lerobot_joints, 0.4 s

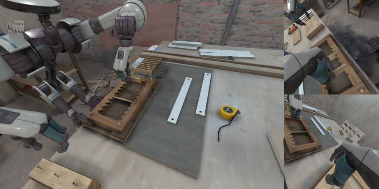R joints 129 85 -74 113 99 -69 -2, 656 -438 183, 0 0 -100, 86 51 0, 53, tips 21 21 153, 30 94 155, 6 95 155. L joints 148 36 -100 111 110 -70 -19, 639 25 137, 2 34 -94, -1 94 34, 0, tips 22 -48 152, 30 -68 154, 6 -69 154. Torso joints 256. Base. Camera 1013 -480 525, -38 66 -65, 89 44 -8
{"right_j1.pos": 129.0, "right_j2.pos": 85.1, "right_j3.pos": -73.7, "right_j4.pos": 112.6, "right_j5.pos": 98.6, "right_j6.pos": -69.5, "right_j7.pos": -2.4, "right_grip.pos": 44, "right_thumb_x.pos": 21.2, "right_thumb_y.pos": 21.3, "right_thumb_z.pos": 153.0, "right_index_x.pos": 30.1, "right_index_y.pos": 94.3, "right_index_z.pos": 155.0, "right_middle_x.pos": 5.5, "right_middle_y.pos": 94.7, "right_middle_z.pos": 154.6, "left_j1.pos": 147.7, "left_j2.pos": 36.5, "left_j3.pos": -99.6, "left_j4.pos": 110.5, "left_j5.pos": 110.2, "left_j6.pos": -70.5, "left_j7.pos": -18.8, "left_grip.pos": 0, "left_thumb_x.pos": 21.8, "left_thumb_y.pos": -47.6, "left_thumb_z.pos": 152.4, "left_index_x.pos": 29.6, "left_index_y.pos": -68.1, "left_index_z.pos": 154.2, "left_middle_x.pos": 6.3, "left_middle_y.pos": -68.7, "left_middle_z.pos": 154.2, "t1.pos": 256.4, "forward.pos": 0.0, "left.pos": 0.0, "turn_left.pos": 0.0}

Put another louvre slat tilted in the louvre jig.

{"right_j1.pos": 129.0, "right_j2.pos": 85.2, "right_j3.pos": -73.7, "right_j4.pos": 112.6, "right_j5.pos": 98.6, "right_j6.pos": -69.4, "right_j7.pos": -2.5, "right_grip.pos": 45, "right_thumb_x.pos": 21.3, "right_thumb_y.pos": 21.2, "right_thumb_z.pos": 153.0, "right_index_x.pos": 30.1, "right_index_y.pos": 94.1, "right_index_z.pos": 155.0, "right_middle_x.pos": 5.5, "right_middle_y.pos": 94.6, "right_middle_z.pos": 154.6, "left_j1.pos": 149.9, "left_j2.pos": 19.5, "left_j3.pos": -101.8, "left_j4.pos": 100.9, "left_j5.pos": 109.2, "left_j6.pos": -75.2, "left_j7.pos": -13.4, "left_grip.pos": 0, "left_thumb_x.pos": 23.7, "left_thumb_y.pos": -68.0, "left_thumb_z.pos": 144.6, "left_index_x.pos": 29.1, "left_index_y.pos": -53.4, "left_index_z.pos": 148.3, "left_middle_x.pos": 6.6, "left_middle_y.pos": -61.2, "left_middle_z.pos": 150.9, "t1.pos": 256.4, "forward.pos": 0.0, "left.pos": 0.0, "turn_left.pos": 0.0}
